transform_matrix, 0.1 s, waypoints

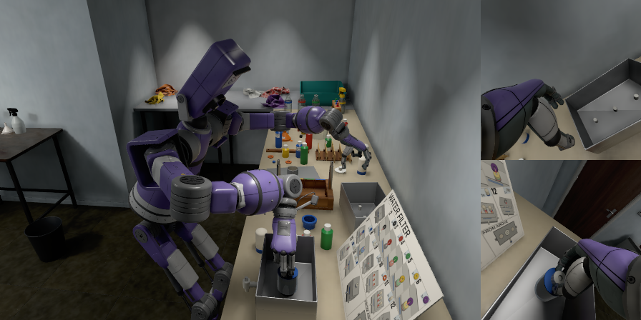R 497 -268 145, 1 0 -100, 21 -98 0, 22, tips 15 29 124, 23 65 125, 6 66 125, -10 43 56. L 599 327 192, 0 0 -100, -93 -36 0, 64, tips 15 -7 124, 24 -86 125, 6 -86 125, -10 -40 66. Base. Camera 689 -962 818, -38 82 -43, 92 40 -4
right matrix: 0.977 0.214 0.007 0.497 0.214 -0.977 0.002 -0.268 0.007 -0.001 -1.000 0.145; gripper: 0.022; thumb: 0.015 0.029 0.124; index: 0.023 0.065 0.125; middle: 0.006 0.066 0.125; ring: -0.010 0.043 0.056
left matrix: 0.359 -0.933 -0.001 0.599 -0.933 -0.359 -0.002 0.327 0.002 0.002 -1.000 0.192; gripper: 0.064; thumb: 0.015 -0.007 0.124; index: 0.024 -0.086 0.125; middle: 0.006 -0.086 0.125; ring: -0.010 -0.040 0.066
base: 0.000 0.000 0.000

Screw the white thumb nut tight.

right matrix: 0.904 -0.427 0.005 0.498 -0.427 -0.904 -0.002 -0.269 0.006 0.000 -1.000 0.146; gripper: 0.007; thumb: 0.017 0.047 0.118; index: 0.022 0.056 0.122; middle: 0.005 0.055 0.122; ring: -0.010 0.042 0.056
left matrix: 0.359 -0.933 -0.001 0.599 -0.933 -0.359 -0.003 0.327 0.002 0.002 -1.000 0.191; ring: -0.010 -0.041 0.065
